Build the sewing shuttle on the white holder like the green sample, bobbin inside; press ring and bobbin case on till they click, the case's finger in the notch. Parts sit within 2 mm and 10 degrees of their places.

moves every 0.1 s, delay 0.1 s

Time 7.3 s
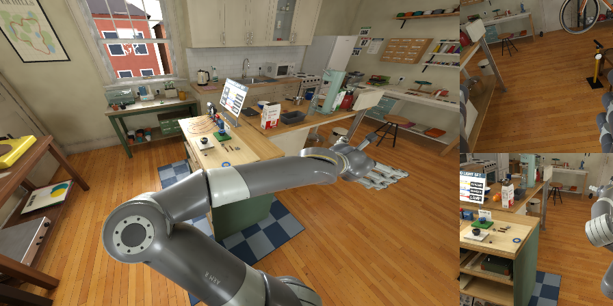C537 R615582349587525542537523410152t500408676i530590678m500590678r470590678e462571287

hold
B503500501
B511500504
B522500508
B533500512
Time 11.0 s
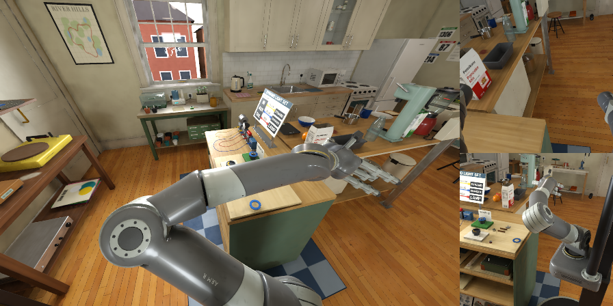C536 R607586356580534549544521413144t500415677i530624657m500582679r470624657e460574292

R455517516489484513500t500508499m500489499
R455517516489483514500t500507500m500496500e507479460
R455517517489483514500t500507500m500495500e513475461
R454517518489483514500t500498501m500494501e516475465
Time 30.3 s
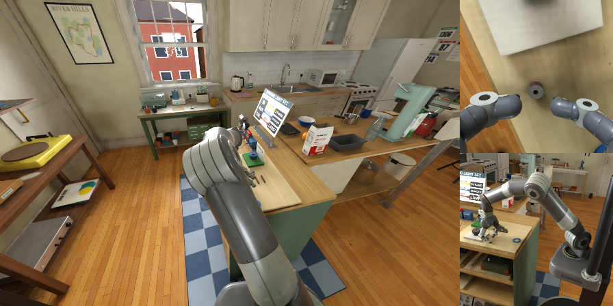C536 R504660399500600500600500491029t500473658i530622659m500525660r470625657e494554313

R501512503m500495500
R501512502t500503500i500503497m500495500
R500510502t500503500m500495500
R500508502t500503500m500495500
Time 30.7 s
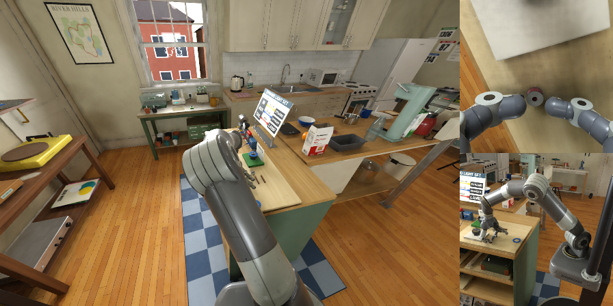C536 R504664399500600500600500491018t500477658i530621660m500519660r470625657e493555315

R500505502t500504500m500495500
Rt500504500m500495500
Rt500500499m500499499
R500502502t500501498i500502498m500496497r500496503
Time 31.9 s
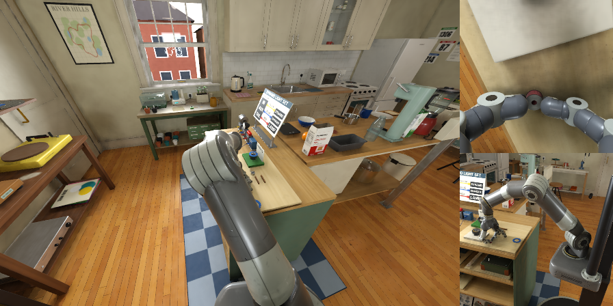C536 R504664399500600500600500491012t500479658i530608670m500515660r470608669e493555315

R500467513500501500500r500493504
R501459525
R501461539499502500500
R500470550499502500500
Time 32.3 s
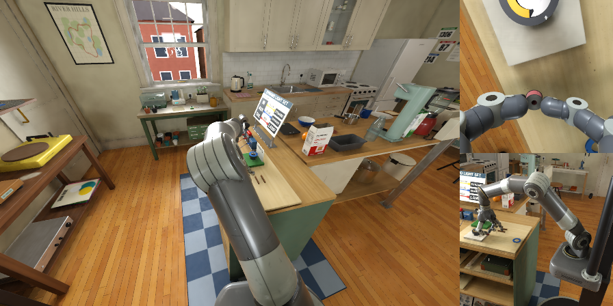C536 R504648406500600500599500489012t500479658i530606671m500515660r470601673e495554315

R500486557499502500500
R501500555500502500500
R500513540500502500500
R500519522
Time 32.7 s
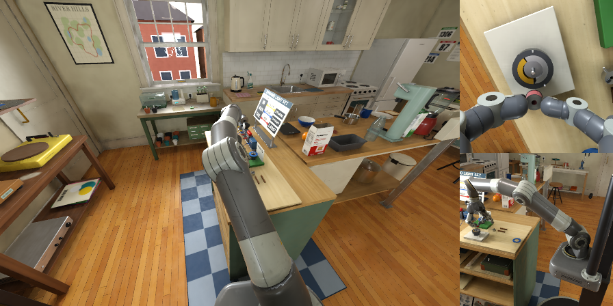C536 R504643428501600499599499486012t500479658i530606671m500515660r470601674e499567333

R499513510
hold
hold
R499501503
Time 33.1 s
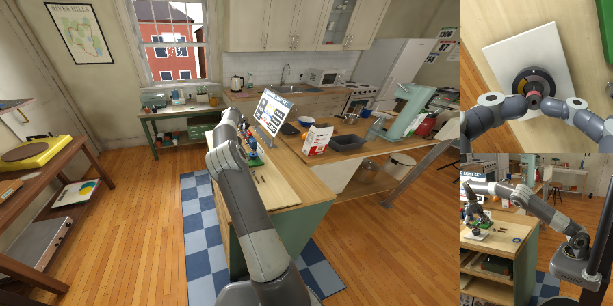C536 R504647431500600499599500486012t500479658i530606671m500515660r470601674e500573338

R499502503501500500500
R500503503502500499500
R500503502503500497500
R499503502
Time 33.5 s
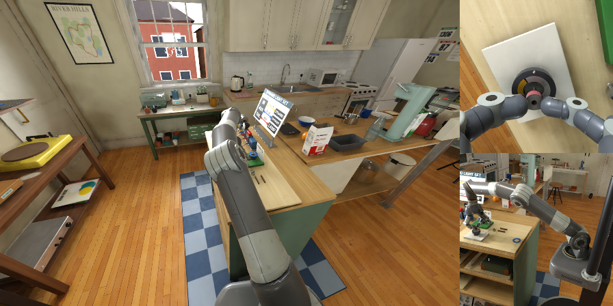C536 R504648431501600501599499486012t500479658i530606671m500515660r470601674e499572337

R499504502
R500505503
R500506503
R499507503
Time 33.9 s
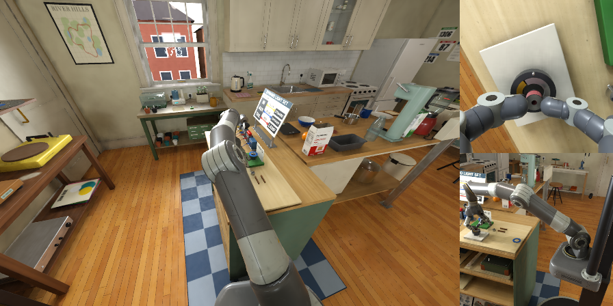C536 R504649431502600502599498486012t500479658i530606671m500515660r470601674e498572336

R500508503
R500508503
R500507502
hold
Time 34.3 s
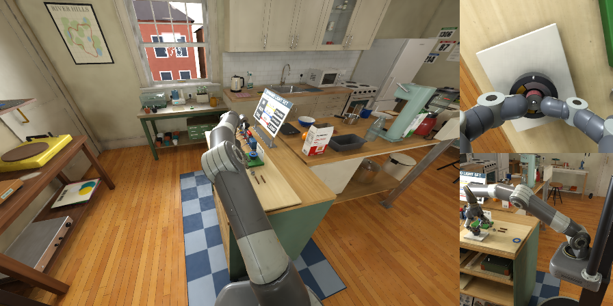C536 R504652431503600502599498486012t500479658i530606671m500515660r470601674e497573336

hold
R499501503t500503499
Rt500502500i500502499m500498499
R500500503t500499500i500501500m500501500
Rt500498500m500502500
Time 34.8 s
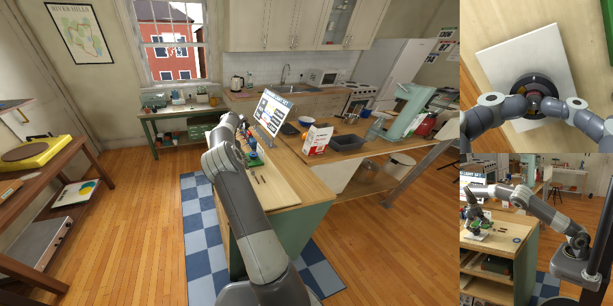C536 R504653431503600502599498486012t500479658i530606671m500515660r470601674e497573336

R500498502t500496500m500503500
R501491498502499500500t500492500i500507495m500510500r500509495
R503486494505498501500t500485500m500518500r500516490
R506488488510496501500t500488500i500514490r500516489
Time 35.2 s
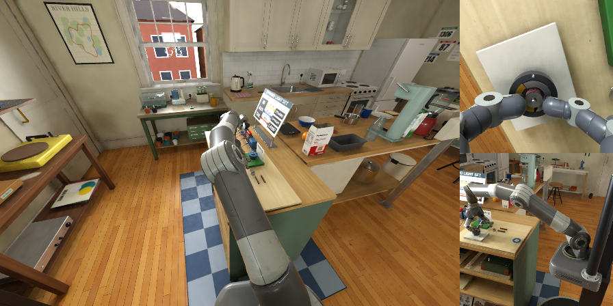C536 R505651430502600503599498486019t500476658i530606671m500518660r470602673e497571334

R508494484514494501500i500510492r500515489
R508496482516493502500t500496500r500510492e505449439
R510498479517491501500i500505496r500507494
R513499474518489499500i500506495
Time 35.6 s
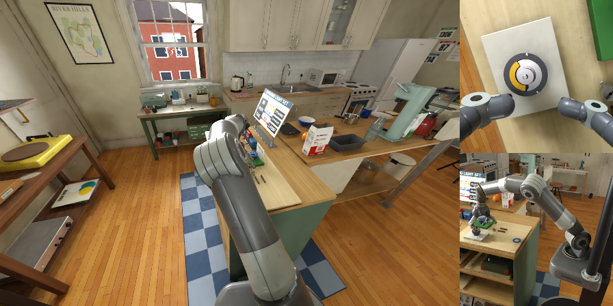C536 R507647424498597523600503495046t500465658i530615665m500534660r470621660e497555318

R514500469518487497500i500504496e533455433
R518502463514484494500i500505496r500501499e539462437
R523506456507481489500i500506495
R523508458502481488500i500505496
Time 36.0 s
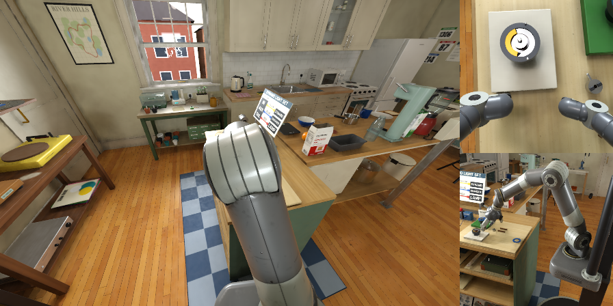C536 R514646410494588547599498517047t500463658i530616665m500534660r470624657e509539296

R519509468499484490500i500505496
R516510475498487491500i500504496
R516512475496487491500
R520514467489483490500i500504496
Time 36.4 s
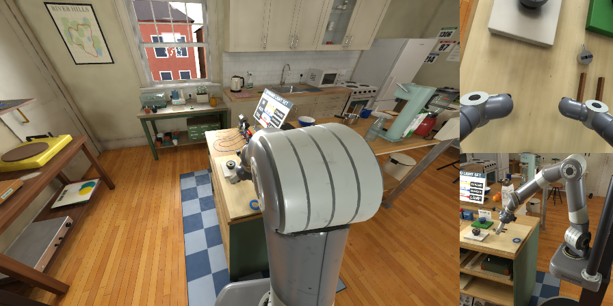C536 R522648392496588547589482541047t500463658i530621660m500534660r470624657e523532283

R521517466482481489500
R518516475480484491500
R513513484479489494500
R511513486479491496500
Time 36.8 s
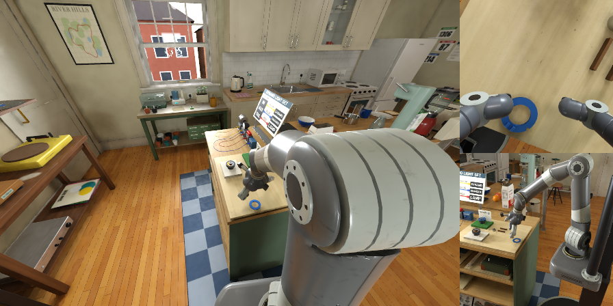C536 R530652375498596528572482567047t500463658i530621660m500534660r470624657e528531280

R510516489482493498500
R508517491486495499500i500505496
R504511497
R501504501i500503497
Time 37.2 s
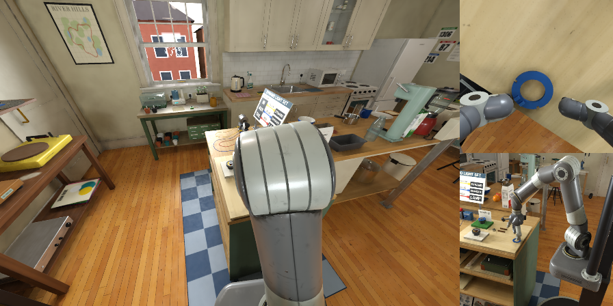C536 R534659367500600502563498578047t500463658i530622660m500534660r470624657e516535291

R501501502499500500500
hold
hold
R501509503t500498503m500503504
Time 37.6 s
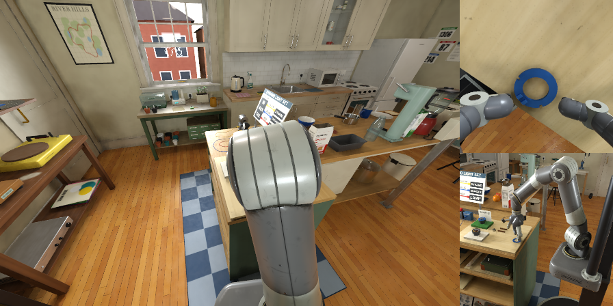C536 R534659366500600500563500578047t500463658i530625657m500534660r470624657e515536292

R501515503
R501515503
R501511502
R501507502
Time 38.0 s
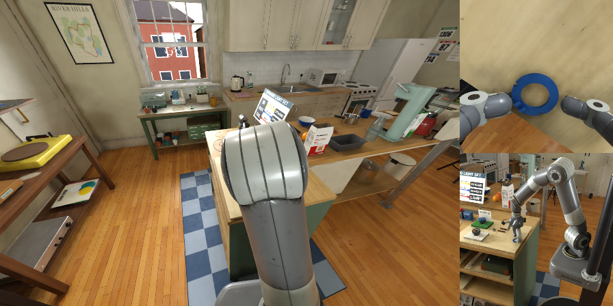C536 R534664366500600500563500578052t500461661i530625657m500537664r470624657e513537295

R501504502500499500500
hold
hold
hold
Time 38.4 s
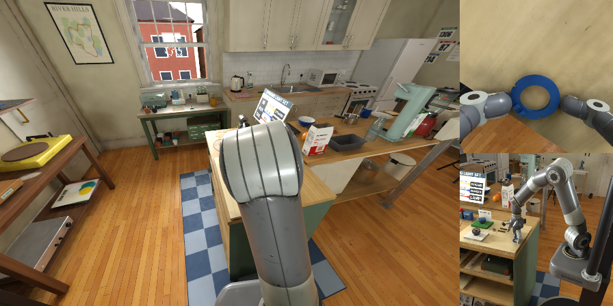C536 R534666366500600500562500579053t500461661i530625657m500537664r470624657e512538296

R500502503t500506497m500495496
R500503503
R501504502
R501503502t500498500m500501500
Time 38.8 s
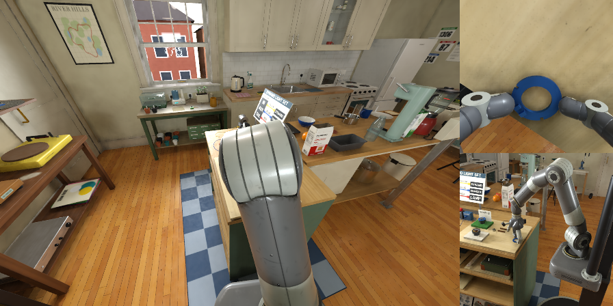C536 R534666366500600500562500579047t500465659i530625657m500535661r470624657e512538297

R501503503t500499501i500498502m500497500r500498502
R501503503t500501500i500493506m500493498r500495505
Rt500502500m500495499r500493506
Ri500492506r500492506
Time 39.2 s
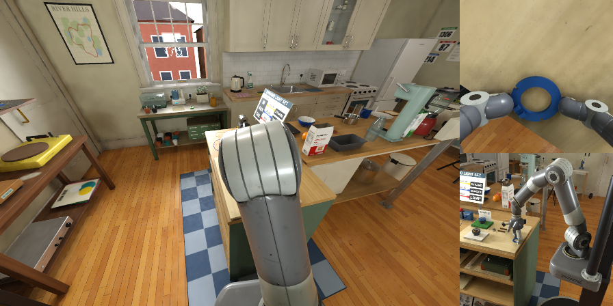C536 R534666366500600500562500578047t500463660i530621660m500534661r470622659e512538297

Ri500492506r500492506
Rt500504499i500492506m500495499r500492506
R500501502t500505498i500492505m500494498r500492505
R500494502i500492505r500492505
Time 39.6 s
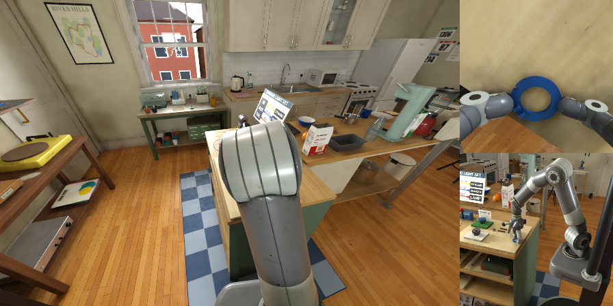C536 R534666367500600500562500578047t500463660i530615665m500534661r470615665e512538297

R499485505500499500500i500492505r500492505
R495473515500493500500i500492505r500492505e517488475
R490467524499486500500i500492505r500492505
R485470533499479500500i500492505r500492505
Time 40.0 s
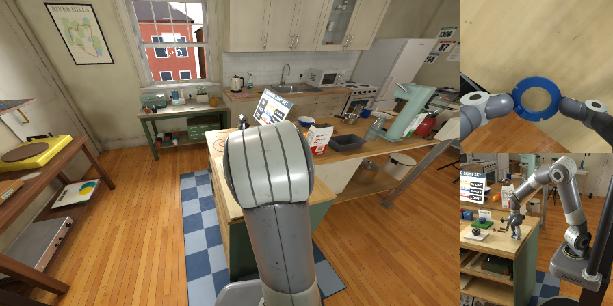C536 R532657370500600501556499583047t500463659i530605671m500534661r470605671e514536294

R484476538499473500500t500504498i500493504r500493504
R483482539499470500500
R483486538500470500500
R483489538501470500500
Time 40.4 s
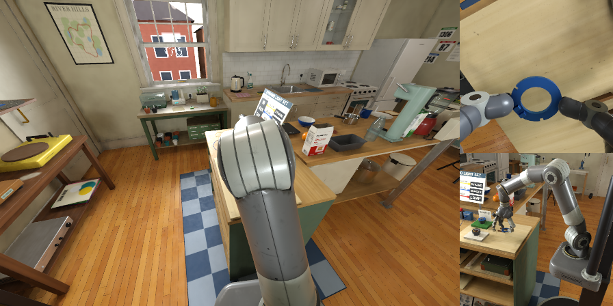C536 R525647385500600499517501599047t500463659i530597676m500534661r470597676e511539300

R484491537501470501500
R484494536500470501500
R484495536500470500500
R483497537501471500500e500505509
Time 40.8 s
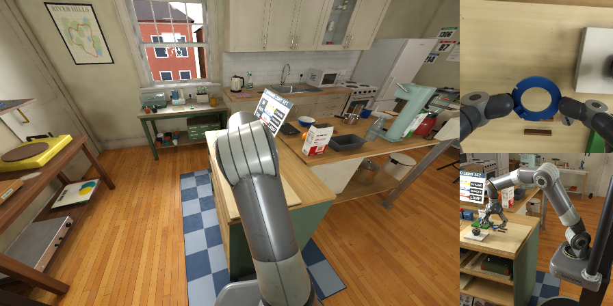C536 R518643401500600499470501595047t500463659i530597676m500534661r470597676e509545311

R483499537501471501500e500506510
R484501537501470501500e503507511
R484502537501471500500
R483505537501471500500
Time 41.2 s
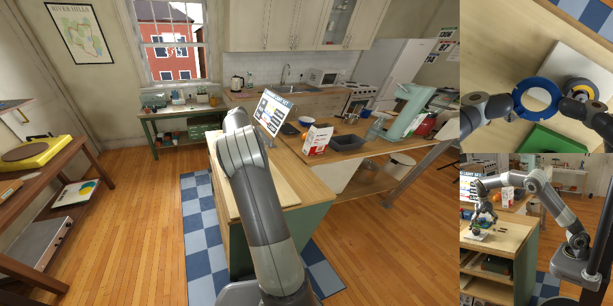C536 R510642416500600499430500571047t500463659i530597676m500534661r470597676e508553323

R483509537501472501500
R488514530501480501500
R492517520501488500500
R496511511501495500500
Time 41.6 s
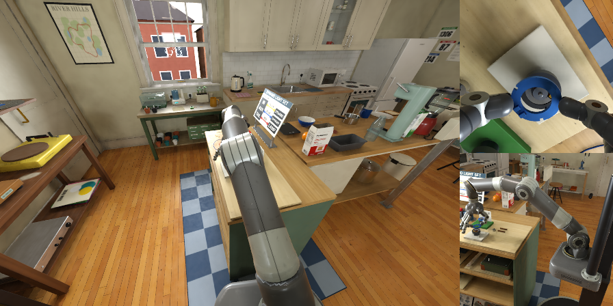C536 R504646430499600499409500542047t500463659i530597676m500534661r470597676e509565336

hold
hold
R500501502
hold
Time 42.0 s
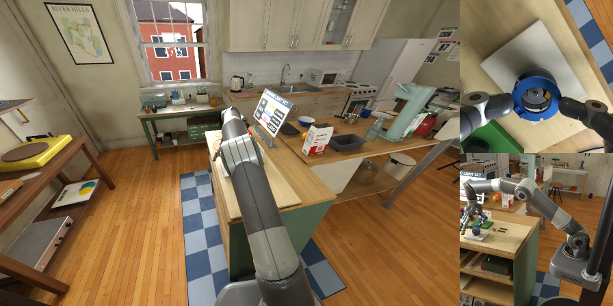C536 R503648431499600500408499539047t500463659i530597676m500534661r470597676e509567338

hold
R500505503501500500500
R500509503501500501500
R500509502
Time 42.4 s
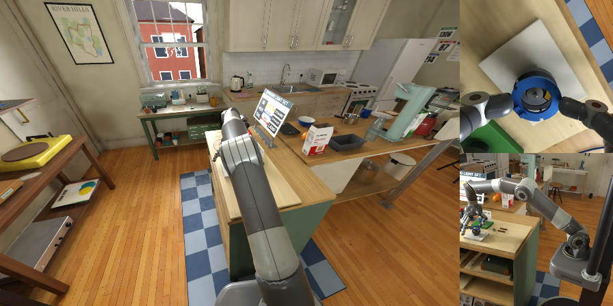C536 R503649431499600501408499539047t500463659i530597676m500534661r470597676e509567338

R501507503
R500505503
R500505503
R500504502
